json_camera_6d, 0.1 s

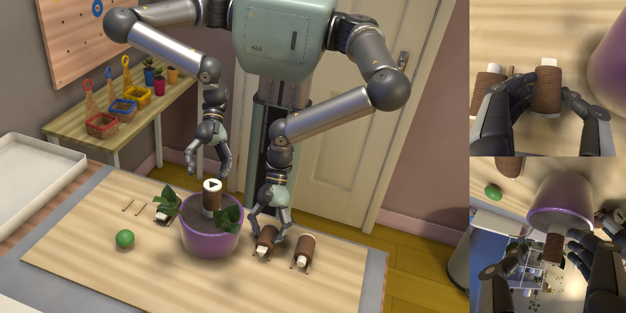R -79 43 1143, -10 96 -25, 93 18 31, 65, tips 0 -42 145, 23 41 146, 0 41 147, -23 41 147. L 92 221 1158, -16 99 0, -93 -15 33, 41, tips 0 28 144, 23 -26 146, 0 -30 146, -23 -28 146. Base. Camera 901, 6 -81 -59
{"right": {"position": [-0.079, 0.043, 1.143], "rotation": [-0.345, 0.203, 0.916, 0.933, 0.182, 0.311], "gripper": 0.065, "thumb": [0.000, -0.042, 0.145], "index": [0.023, 0.041, 0.146], "middle": [0.000, 0.041, 0.147], "ring": [-0.023, 0.041, 0.147]}, "left": {"position": [0.092, 0.221, 1.158], "rotation": [-0.326, -0.052, -0.944, -0.932, -0.150, 0.330], "gripper": 0.041, "thumb": [0.000, 0.028, 0.144], "index": [0.023, -0.026, 0.146], "middle": [0.000, -0.030, 0.146], "ring": [-0.023, -0.028, 0.146]}, "base": [0.000, 0.000, 0.000]}

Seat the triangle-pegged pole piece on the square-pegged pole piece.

{"right": {"position": [-0.105, 0.036, 1.150], "rotation": [-0.639, 0.098, 0.763, 0.766, 0.173, 0.619], "gripper": 0.065, "thumb": [0.000, -0.042, 0.145], "index": [0.023, 0.041, 0.146], "middle": [0.000, 0.041, 0.147], "ring": [-0.023, 0.041, 0.147]}, "left": {"position": [0.093, 0.197, 1.140], "rotation": [-0.292, -0.042, -0.955, -0.942, -0.159, 0.295], "gripper": 0.026, "thumb": [0.000, 0.006, 0.136], "index": [0.023, -0.016, 0.143], "middle": [0.000, -0.014, 0.142], "ring": [-0.023, -0.015, 0.143]}, "base": [0.000, 0.000, 0.000]}
